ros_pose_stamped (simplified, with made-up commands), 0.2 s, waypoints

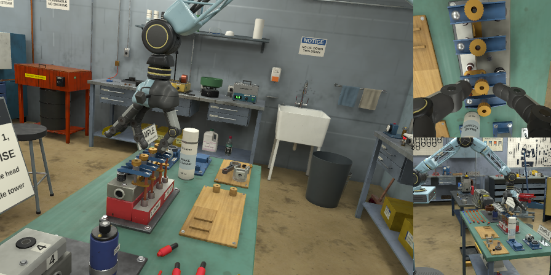R 813 7 165, 1 0 -100, 100 7 1, 30, tips 0 -28 175, 30 121 160, 0 26 178, -30 124 158. Camera 392 674 415, 36 -89 -27, -91 -40 12
pose: {position: {x: 0.8134, y: 0.0075, z: 0.1652}, orientation: {x: 0.681, y: 0.733, z: 0.003, w: 0.006}}
gripper: {position: 0.0303}
thumb: {thumb_x: 0.0000, thumb_y: -0.0276, thumb_z: 0.1754}
index: {index_x: 0.0303, index_y: 0.1208, index_z: 0.1604}
middle: {middle_x: 0.0000, middle_y: 0.0260, middle_z: 0.1776}
ring: {ring_x: -0.0303, ring_y: 0.1240, ring_z: 0.1575}

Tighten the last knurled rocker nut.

pose: {position: {x: 0.8069, y: 0.0046, z: 0.1970}, orientation: {x: 0.680, y: 0.732, z: 0.014, w: 0.019}}
gripper: {position: 0.0353}
thumb: {thumb_x: 0.0000, thumb_y: -0.0316, thumb_z: 0.1753}
index: {index_x: 0.0303, index_y: 0.1259, index_z: 0.1557}
middle: {middle_x: 0.0000, middle_y: 0.0290, middle_z: 0.1776}
ring: {ring_x: -0.0303, ring_y: 0.1247, ring_z: 0.1568}
